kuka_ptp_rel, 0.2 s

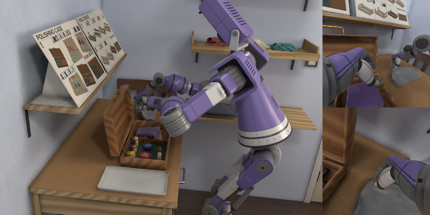R joints 59 14 -29 78 28 -70 17, 607 -81 59, -8 16 -98, 98 19 -5, 0, tips 16 39 123, 18 53 124, 7 45 63, -10 43 55. L joints 70 57 -81 133 -7 -53 121, 459 56 162, 33 -62 -72, -95 -20 -26, 26, tips 15 -19 124, 15 -75 125, 6 -44 74, -10 -41 66. Torso joints 463. Base. Camera -147 1474 826, 34 -85 -39, -92 -39 5

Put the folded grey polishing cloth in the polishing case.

R: PTP_REL {A1 -1.29, A2 1.95, A3 3.26, A4 2.55, A5 5.30, A6 -0.29, A7 -1.23}
R: SET_thumb({thumb_x -0.2, thumb_y 1.2, thumb_z -0.1})
L: PTP_REL {A1 -0.06, A2 0.00, A3 0.00, A4 -0.01, A5 -0.09, A6 0.01, A7 0.02}
